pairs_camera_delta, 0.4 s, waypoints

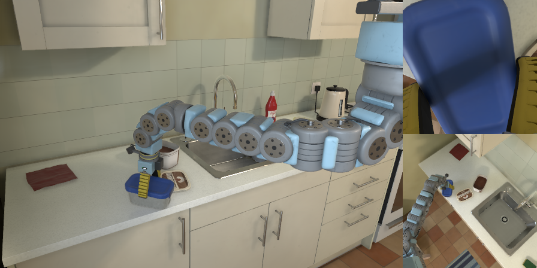R -188 194 1113, -6 87 49, 26 -46 85, 90. Base. Camera 658, 1 -93 -37

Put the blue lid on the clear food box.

position x=-3 y=-1 z=+5 rotation rx=-0.1 ry=+0.1 rz=-0.2 grip=-9 | base forward=+0 left=+0 turn_left=+0.0
